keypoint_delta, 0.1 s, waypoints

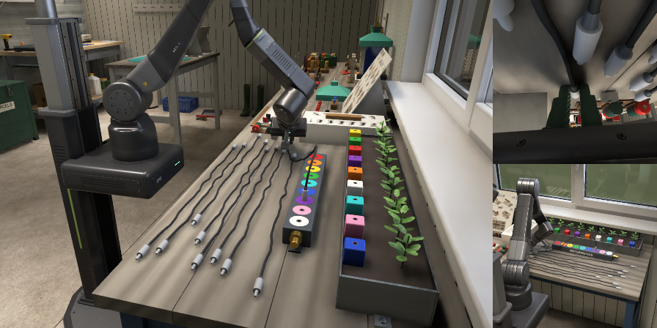R 139 412 1170, 8 71 70, -99 0 12, 11. Base. Camera 1278, 0 39 92, 100 1 0

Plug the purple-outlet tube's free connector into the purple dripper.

R500480500489500501511500499 B500500500
